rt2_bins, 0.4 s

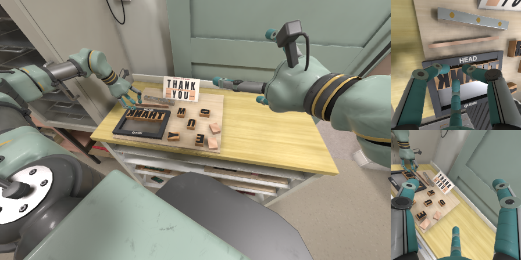R 413 81 379, 60 74 -29, 78 -63 0, 142, tips 0 -82 147, 71 41 147, -71 41 147. L 424 578 82, 28 -17 -95, 69 -64 32, 29, tips 0 22 146, 19 -11 147, -21 -12 146. Base. Camera 91 41 546, 55 32 -77, 50 -87 0

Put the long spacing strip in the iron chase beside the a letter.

0 128 128 128 128 128 128 0 128 128 128 128 128 128 128 128 128 142 126 127 133 139 183 206 128 129 129 130 127 130 128 128 129 128 128 128
